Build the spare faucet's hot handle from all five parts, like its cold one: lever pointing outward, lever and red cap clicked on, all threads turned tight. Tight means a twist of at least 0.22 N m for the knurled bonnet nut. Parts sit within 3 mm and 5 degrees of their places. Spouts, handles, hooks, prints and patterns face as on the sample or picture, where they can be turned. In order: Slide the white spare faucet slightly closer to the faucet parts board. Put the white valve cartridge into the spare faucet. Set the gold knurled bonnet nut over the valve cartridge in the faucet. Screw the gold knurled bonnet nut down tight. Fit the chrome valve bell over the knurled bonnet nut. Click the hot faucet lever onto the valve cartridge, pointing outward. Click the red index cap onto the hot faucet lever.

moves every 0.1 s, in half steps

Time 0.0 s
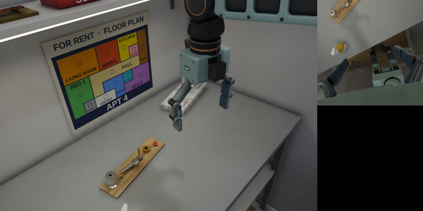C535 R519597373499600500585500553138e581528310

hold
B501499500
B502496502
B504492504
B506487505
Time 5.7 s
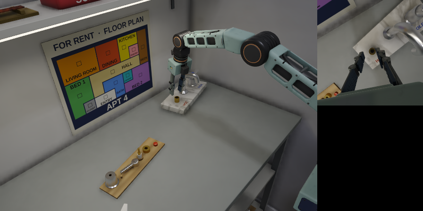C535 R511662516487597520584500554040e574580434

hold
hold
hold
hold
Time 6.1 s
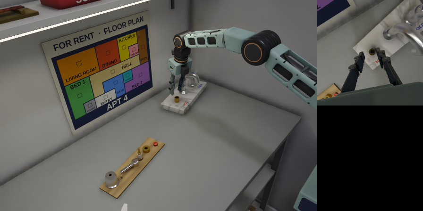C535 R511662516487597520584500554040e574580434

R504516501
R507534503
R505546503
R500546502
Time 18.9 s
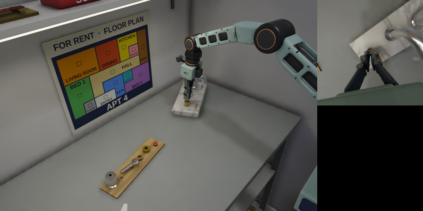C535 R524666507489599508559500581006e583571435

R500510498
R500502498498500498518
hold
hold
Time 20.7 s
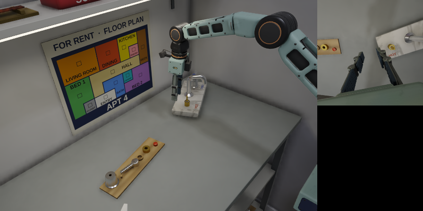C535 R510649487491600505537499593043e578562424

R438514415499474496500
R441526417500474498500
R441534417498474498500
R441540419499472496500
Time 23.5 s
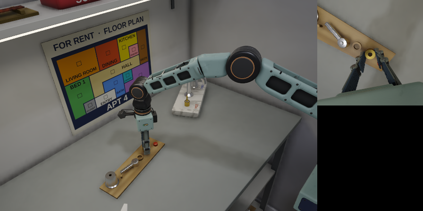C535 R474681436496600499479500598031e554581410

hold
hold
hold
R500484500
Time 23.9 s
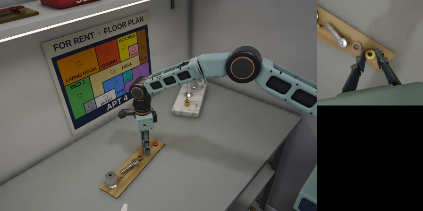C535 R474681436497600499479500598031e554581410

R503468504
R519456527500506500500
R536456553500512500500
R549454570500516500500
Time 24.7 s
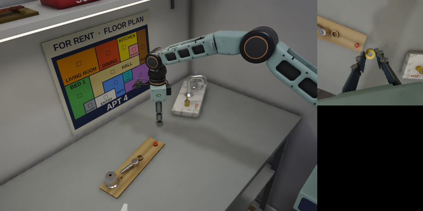C535 R491662460496600500497500600031e566570418

R555462580500516500500
R555468580500518498500
R555470582502518498500
R557476581502518500500
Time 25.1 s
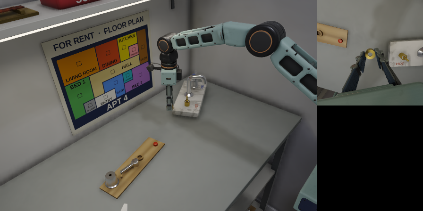C535 R503655478497600500510500599031e572568424

R557482579500516500500
R558488585500516500500
R557498583500516500500
R557508581502518500500
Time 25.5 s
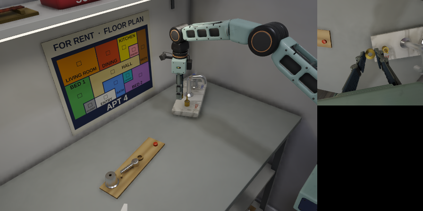C535 R515653496497600501522500597031e577571431

R552516576502516500500
R541520560500512500500
R528518542500508500500
R514510520502504500500
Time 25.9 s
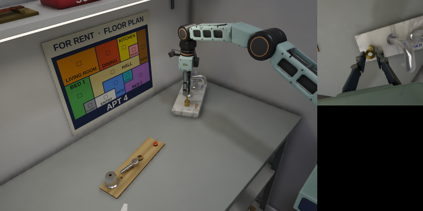C535 R523657507497600501530500595031e580578438

R503502506502502500500
hold
hold
R500510498
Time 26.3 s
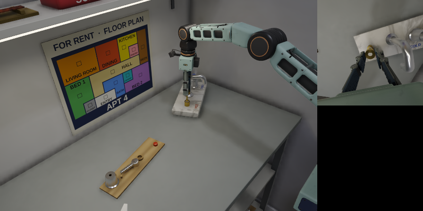C535 R523657507497600501531500595031e580578438

R501522496500500502500
R502528498
R502528500
R500532500
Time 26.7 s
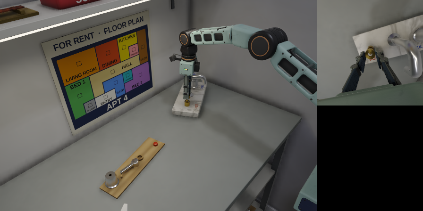C535 R524662507496600501531500595031e581578438

R500536500
R500526500
R500516500
R500510500
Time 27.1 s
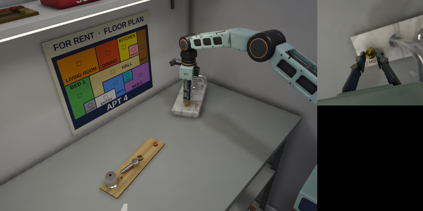C535 R523668507496600502531500595031e580580439

R500508500
R500506500
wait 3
R500504502
R502504500
hold
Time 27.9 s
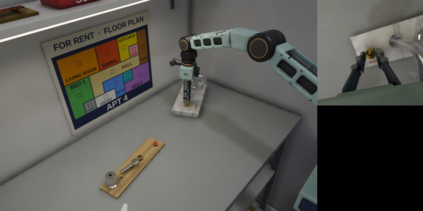C535 R524669507496600502531499595031e580580439

hold
hold
R500504500
R498504500
hold
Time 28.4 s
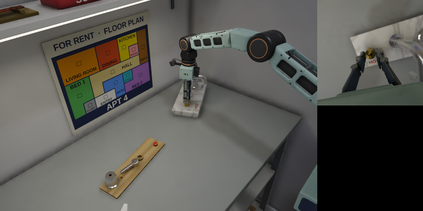C535 R523669507496600502531500595031e580580439

R498504502
hold
hold
R502502500
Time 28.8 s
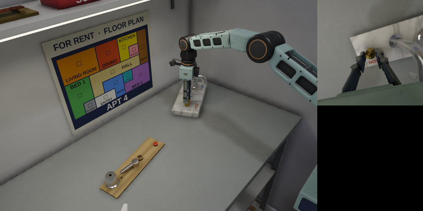C535 R523669507496600502531500595031e580581439

hold
R502504498
R500504498
hold
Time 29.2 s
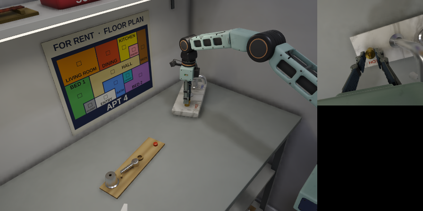C535 R524669507496600502531500595031e580580439

R498500500
hold
hold
R500502500500512500500
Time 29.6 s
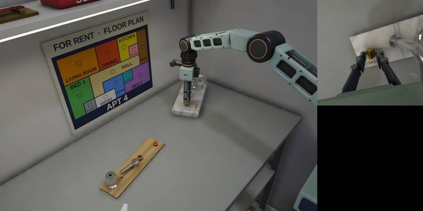C535 R524670507496600502531500595031e580581439

R500504500500526500500
R500502500500532500500
R500502498500534500500
R500502498500532500500
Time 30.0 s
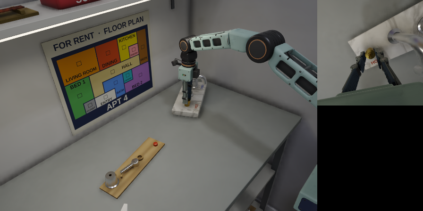C535 R524670507496600502548500588031e579580438

R500502498500528500500
R500502500500516500500
hold
hold
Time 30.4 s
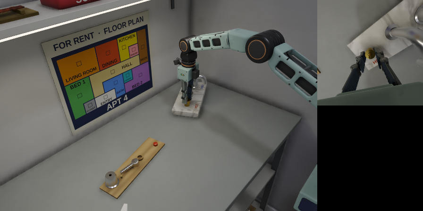C535 R524670507496600503561500579031e579580438

R500502498500500500511
hold
hold
hold
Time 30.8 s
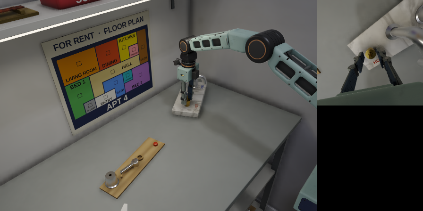C535 R524670507496600503562500579042e579580438

R500500502500494498500
R500500502500482498500
R498502500498472498500
R500500500498470498500
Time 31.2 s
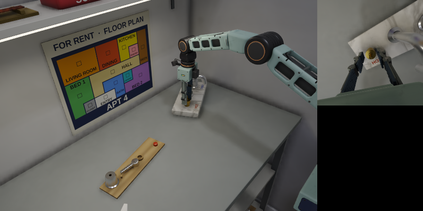C535 R523670507497600502552500586042e579582439

R500502502500470498500
R500502500500468498500
R500502500500468498500
R500502500500468498500
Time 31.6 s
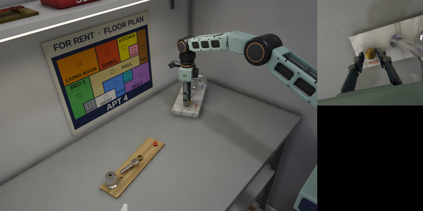C535 R524671507499600501528500596042e579584440

R498502500500468498500
R498502500500470498500
R500502500500478498500
hold
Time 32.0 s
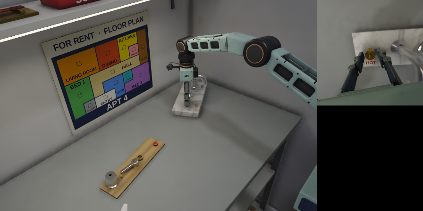C535 R523671507500600500508500600042e578585440

hold
hold
R500500500498458500500
R500500500498416500500
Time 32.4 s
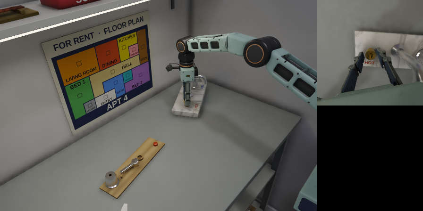C535 R523671507500600500487500599042e579586441

R500500500500400500500
R500500500500398500500
R500500500500398500500
R500500500498398500500
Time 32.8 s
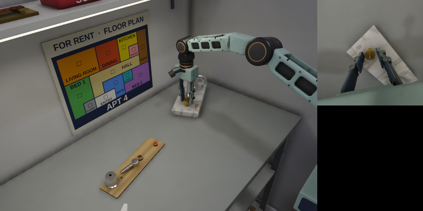C535 R523671507500600500422500563042e581586442

R500500500498398500500
R500500500500398500500
R500502500500398500500
R500500500498400500500
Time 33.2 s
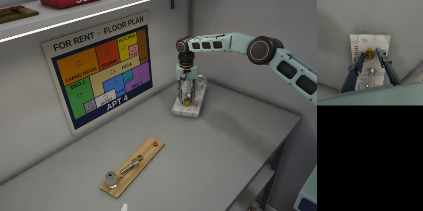C535 R524671507500600500400500493042e582587444

R500500500498400500500
R500500500500404500500
R500500500500442500500
R500500500500478500500
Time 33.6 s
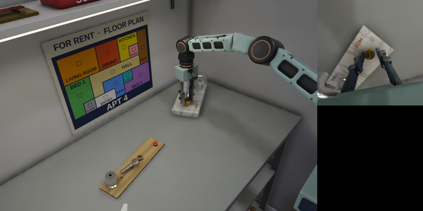C535 R524671507500600500419500441042e584588445

hold
hold
R502498500
R504500499500500500485
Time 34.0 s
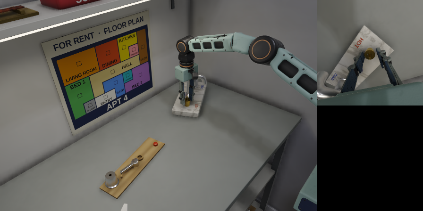C535 R524671507500600500419501441042e584587445

hold
hold
hold
R500500500500508500500
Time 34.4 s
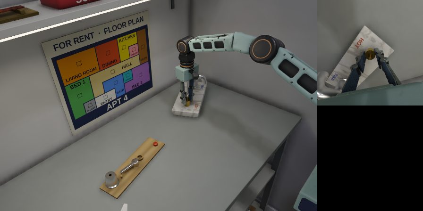C535 R524671507500600500419500441031e584587445

R500500500500546500500
R500500498500588500500
R500500498500606500500
R500500498502610500500
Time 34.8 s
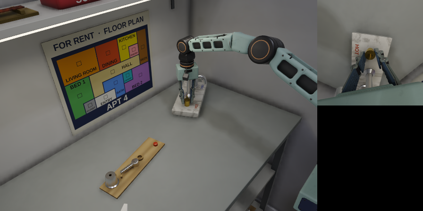C535 R524671507500600500401500490031e583586444

R500500498502614500500
R500500498500610500500
R500500498500610500500
R500500498500612500500
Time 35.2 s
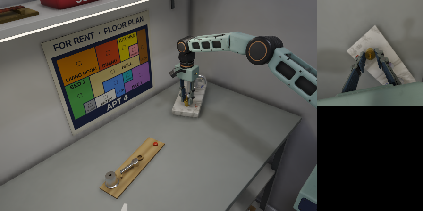C535 R524671507500600500433500574031e581585442

R500500498500614500500
R500500498500614500500
R500500498500612498500
R498500498502612498500
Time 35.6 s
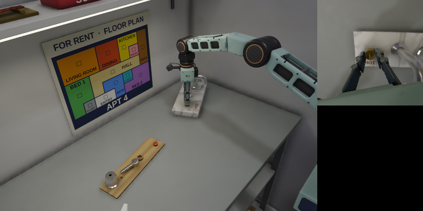C535 R523671507500600500511500599031e578585440

R498500498502610500500
R500500500502612500500
R500500500500610500500
R500500500500612500500
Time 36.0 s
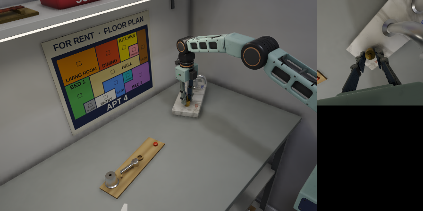C535 R524671507500600500581500559031e576586439

R500500500502612500500
R500500500502612500500
R500500500502612500500
R500500500500614500500
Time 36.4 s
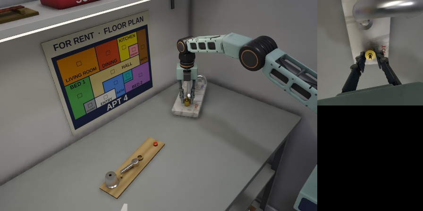C535 R524671507500600500598500479031e574585437

R500500502500612500500
R500500502502610498500
R500500502502612498500
R500500502502602500500
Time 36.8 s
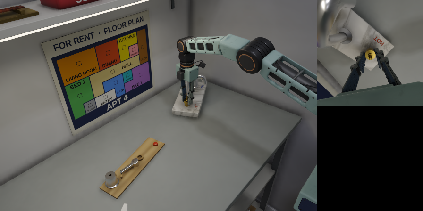C535 R524671507500600500551500414031e572586435

R500500502500564500500
R500500502500524500500
hold
hold
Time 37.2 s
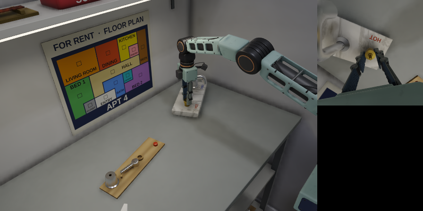C535 R524671507500600500534500406031e571587435

R500500502500498500511
hold
hold
hold
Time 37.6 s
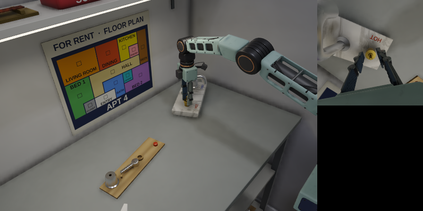C535 R524671507500600500534500406042e571587435

R502500500500492500500
R500500500500454500500
R498500500500414500500
R498500500500394500500
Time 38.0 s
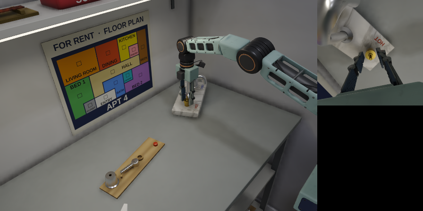C535 R524671508500600500570500429042e572587436

R498500500500388500500
R498500500498386500500
R498500500498388500500
R498500498498390500500
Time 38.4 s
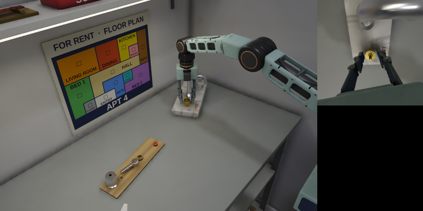C535 R523672508500600500600500505043e574586437

R497498496498390500500
R500500498498390500500
R500500500500386500500
R500500498500386502500
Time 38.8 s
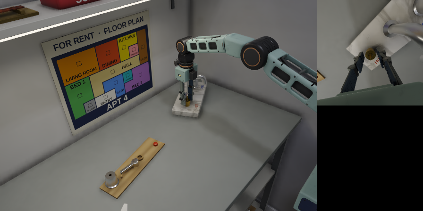C535 R523671507500600500564500577043e576586439

R500498498498388500500
R500500498498388500500
R500502498498390500500
R502500498500388500500
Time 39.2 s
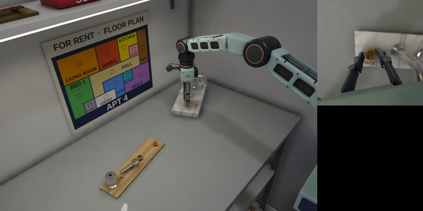C535 R523671507500600500486500599042e578585440

R502500498500388500500
R500500500498390500500
R502500500498388500500
R502500500500386500500
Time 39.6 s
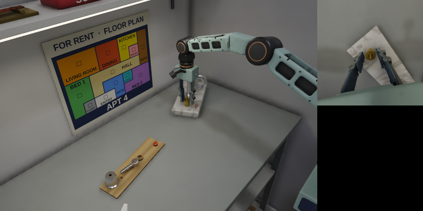C535 R524671507500600500417500556042e581586442

R502498500500388500500
R500500500498390500500
R500502502498388500500
R500500502500390500500
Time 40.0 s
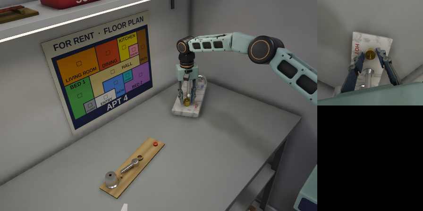C535 R524671507500600500401500486042e583586444

R500500500500398500500
R500500500498434500500
R502502502498476500500
hold
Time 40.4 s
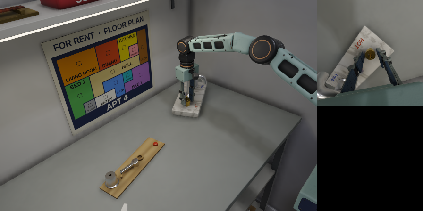C535 R524671507500600500420500441043e584587445

R500500500500500500485
hold
hold
hold
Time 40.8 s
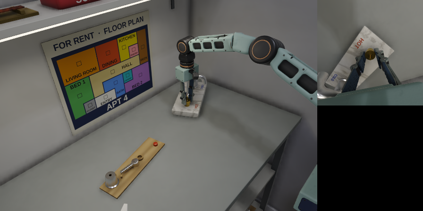C535 R524671507500600500420500440032e584587445

R500500500502508500500
R500500500502546500495
R500500498500588500500
R500500498500610500500
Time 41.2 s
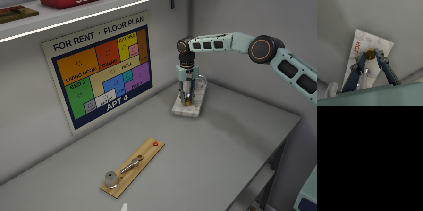C535 R524671507500600500402500481031e584586444

R500500498502612500500
R500500498502610500500
R500500498500610500500
R500500498500614500500
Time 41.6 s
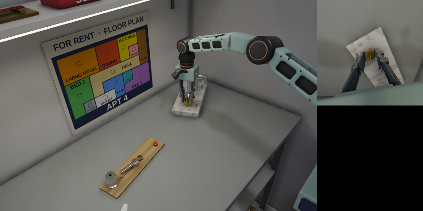C535 R524671507500600500420500560031e581585442

R500500498500612500500
R500500498500610498500
R500500498500612498500
R500500498500612500500
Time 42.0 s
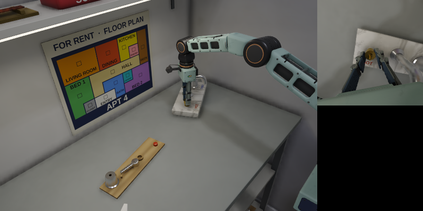C535 R523671507500600500490500599031e579586441

R500500498500610500500
R500500498502612500500
R500500498502610498500
R500500498500612498500
